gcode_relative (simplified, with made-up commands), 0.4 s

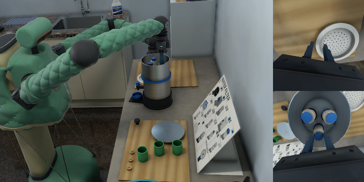R 793 -14 286, 0 -1 -100, -1 100 -1, 35. L 729 315 70, 0 0 -100, -42 -91 0, 32. Base. Camera 832 -1430 984, -12 84 -53, 99 9 -8

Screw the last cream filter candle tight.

T1 G91 G1 X-0.1 Y0.0 Z0.3 A0.0 B0.0 C47.0 S34.7
